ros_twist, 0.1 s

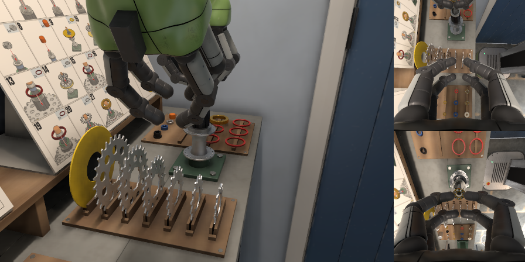R 516 -54 156, 0 0 -100, -100 0 0, 15, tips 18 -15 132, 18 16 132, -18 9 128, -18 -9 129. L 498 129 190, 0 -53 -85, -100 0 0, 12, tips 18 14 147, 18 -14 146, -18 -14 146, -18 14 146. Base. Camera 397 435 300, 22 -89 -41, -97 -24 2

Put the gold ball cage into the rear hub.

right_twist: {linear: {x: 0.002, y: 0.002, z: -0.017}, angular: {x: 0.00, y: 0.00, z: 0.00}}
right_gripper: {position: 0.000}
right_thumb: {thumb_x: 0.000, thumb_y: 0.000, thumb_z: 0.000}
right_index: {index_x: 0.000, index_y: 0.000, index_z: 0.000}
right_middle: {middle_x: 0.000, middle_y: 0.000, middle_z: 0.000}
right_ring: {ring_x: 0.000, ring_y: 0.000, ring_z: 0.000}
left_twist: {linear: {x: 0.000, y: 0.000, z: 0.000}, angular: {x: 0.00, y: 0.00, z: 0.00}}
left_gripper: {position: 0.012}
left_thumb: {thumb_x: 0.000, thumb_y: 0.000, thumb_z: 0.000}
left_index: {index_x: 0.000, index_y: 0.000, index_z: 0.000}
left_middle: {middle_x: 0.000, middle_y: 0.000, middle_z: 0.000}
left_ring: {ring_x: 0.000, ring_y: 0.000, ring_z: 0.000}
cmd_vel: {linear: {x: 0.000, y: 0.000}, angular: {z: 0.00}}
